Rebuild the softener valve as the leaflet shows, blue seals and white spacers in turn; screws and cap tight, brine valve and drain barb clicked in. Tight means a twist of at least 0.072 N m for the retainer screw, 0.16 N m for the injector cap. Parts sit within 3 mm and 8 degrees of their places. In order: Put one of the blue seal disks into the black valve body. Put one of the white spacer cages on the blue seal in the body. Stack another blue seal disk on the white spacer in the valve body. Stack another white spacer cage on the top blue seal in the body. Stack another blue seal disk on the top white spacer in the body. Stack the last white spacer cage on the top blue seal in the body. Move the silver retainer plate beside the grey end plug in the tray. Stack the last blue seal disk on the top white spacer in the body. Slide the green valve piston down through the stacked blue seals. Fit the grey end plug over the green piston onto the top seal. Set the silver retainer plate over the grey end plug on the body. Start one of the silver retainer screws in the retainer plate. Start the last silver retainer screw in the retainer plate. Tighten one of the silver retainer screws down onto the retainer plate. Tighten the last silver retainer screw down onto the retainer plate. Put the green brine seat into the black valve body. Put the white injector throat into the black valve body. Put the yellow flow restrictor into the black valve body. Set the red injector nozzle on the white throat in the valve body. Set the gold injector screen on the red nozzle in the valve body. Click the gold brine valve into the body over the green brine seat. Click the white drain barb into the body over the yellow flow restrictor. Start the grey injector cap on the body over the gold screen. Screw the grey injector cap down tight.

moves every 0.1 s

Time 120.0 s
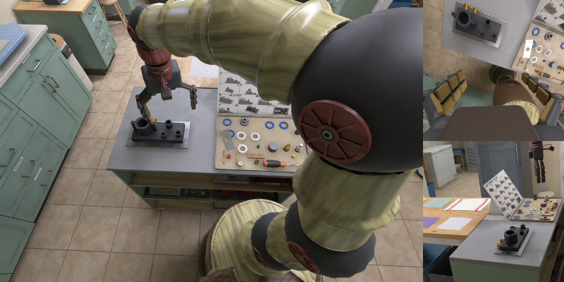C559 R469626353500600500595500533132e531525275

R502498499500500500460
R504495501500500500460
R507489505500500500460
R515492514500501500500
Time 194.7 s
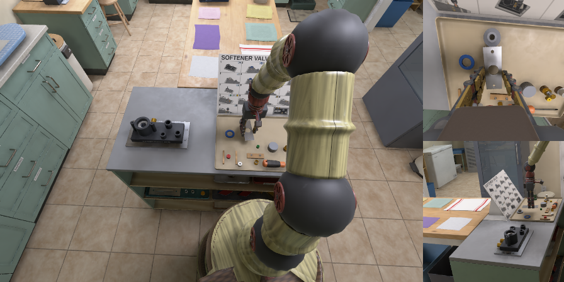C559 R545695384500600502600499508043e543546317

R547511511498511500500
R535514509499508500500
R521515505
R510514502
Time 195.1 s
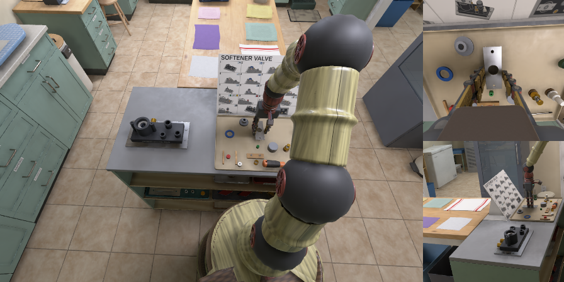C559 R560701388499600499600501496043e550551323

R503508499
R500502499
hold
hold
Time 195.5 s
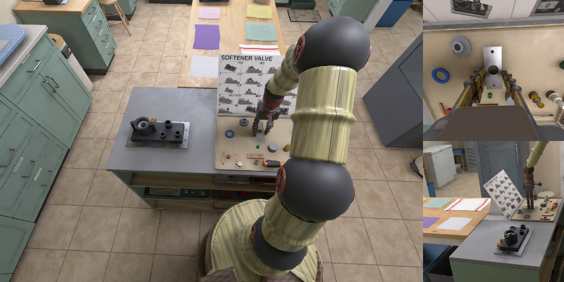C559 R561704388500600500600500496043e551552325

hold
hold
R498498498
hold
hold
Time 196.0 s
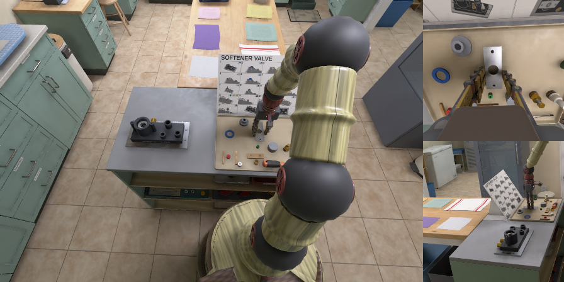C559 R560704388500600500600500496043e551552325

hold
R500501499
R500504499
R499505499
R499504499
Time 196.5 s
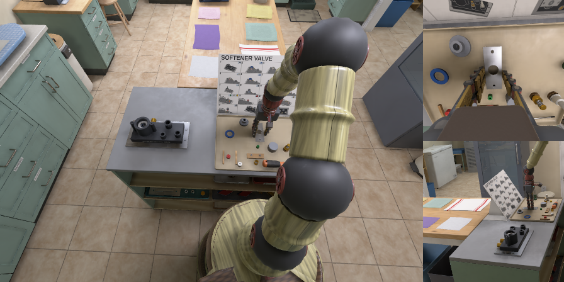C559 R560706388500600500600500496043e551553326

hold
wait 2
R500499499500500500510
R500498499500500500509
hold
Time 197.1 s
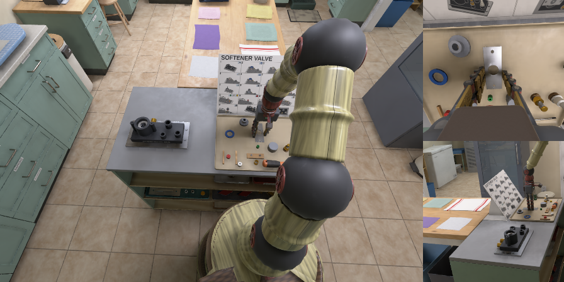C559 R560706388500600500600500496043e551554326

hold
hold
hold
hold
